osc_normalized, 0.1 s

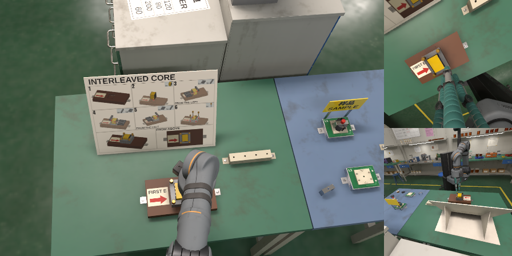R 377 -224 920, 6 -5 -100, -50 -87 1, 23. Base. Camera 211 91 2088, 23 -38 -89, -79 -61 5

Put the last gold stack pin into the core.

[-0.005, 0.001, 0.070, -0.031, -0.059, 0.001, 0.01, 0.000, 0.000, 0.000]
